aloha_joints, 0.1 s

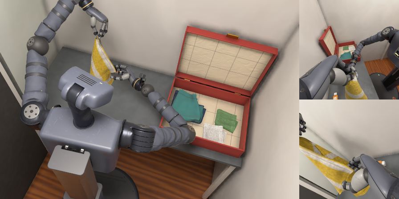R joints 38 40 -55 108 96 -14 45, 505 24 258, -17 98 -7, 98 17 0, 43, tips 15 17 124, 21 76 125, 4 76 125, -12 77 121, -28 79 109. L joints 103 22 -65 54 130 -107 -22, 517 88 501, -47 -5 -88, -11 99 0, 0, tips 16 -39 125, 22 -49 125, 2 -47 125, -13 -47 121, -28 -49 109. Torso joints 733. Base. Camera -425 -290 1484, 55 6 -83, 20 -98 7
[1.794, 0.378, -1.140, 0.937, 2.261, -1.866, -0.376, 0.00, 0.016, -0.039, 0.125, 0.022, -0.049, 0.125, 0.002, -0.047, 0.125, -0.013, -0.047, 0.121, -0.028, -0.049, 0.109, 0.656, 0.702, -0.966, 1.891, 1.667, -0.240, 0.790, 0.45, 0.015, 0.017, 0.124, 0.021, 0.076, 0.125, 0.004, 0.076, 0.125, -0.012, 0.077, 0.121, -0.028, 0.079, 0.109, 0.733, 0.000, 0.000, 0.000]

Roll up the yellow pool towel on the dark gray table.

[1.791, 0.379, -1.141, 0.942, 2.260, -1.864, -0.376, 0.00, 0.020, -0.073, 0.108, 0.018, -0.029, 0.116, 0.005, -0.038, 0.120, -0.013, -0.047, 0.121, -0.027, -0.050, 0.109, 0.690, 0.687, -1.023, 1.886, 1.572, -0.202, 0.889, 0.45, 0.015, 0.017, 0.124, 0.021, 0.075, 0.125, 0.004, 0.075, 0.125, -0.012, 0.076, 0.121, -0.028, 0.079, 0.109, 0.735, 0.000, 0.000, 0.000]
